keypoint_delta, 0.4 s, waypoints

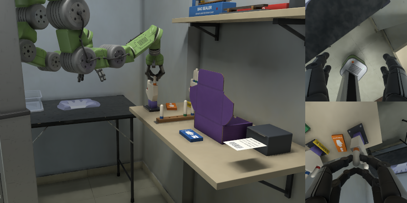R 16 245 1554, 3 91 42, -100 1 5, 9, tips 18 -12 145, 18 13 144, -18 4 145, -18 -5 145. L -360 281 1693, 9 99 5, 96 -8 -27, 126, tips 18 74 147, 18 -74 147, -18 -74 147, -18 74 147. Base. Camera 430, 0 24 97, 100 -1 0

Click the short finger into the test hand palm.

R503496502488502497505501496t500534478i500454466m500457462r500543461 L504502503499500500499499500 B500500500
